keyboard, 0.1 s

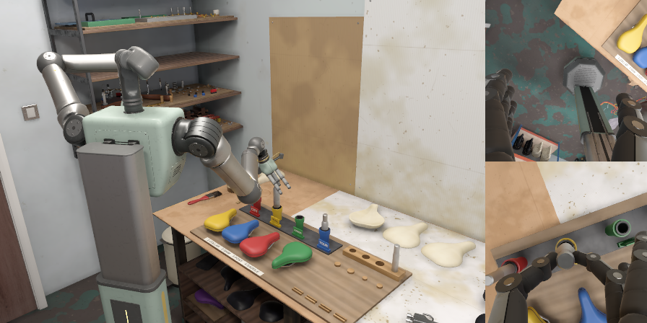R 119 845 1846, 37 92 14, 42 -3 -91, 14, tips 0 -17 144, 23 89 140, 0 14 146, -23 78 145. L -517 522 1824, 0 100 0, 96 0 -29, 126, tips 0 76 145, 23 -74 147, 0 -74 147, -23 -74 147. Base. Camera 1059, -2 36 93, 100 5 0

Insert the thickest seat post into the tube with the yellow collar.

R> f3 x14
